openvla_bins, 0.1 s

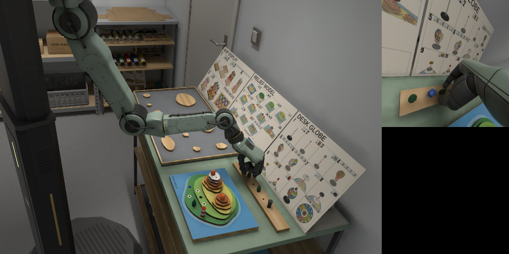R 239 185 1352, -4 86 52, 92 23 -32, 12, tips 19 34 148, 21 78 150, 8 52 90, -14 48 79. Base. Camera 904, 8 -84 -54

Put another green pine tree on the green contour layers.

128 128 128 128 128 128 26 128 128 128 128 128 128 128 128 128 128 128 128 128 128 128
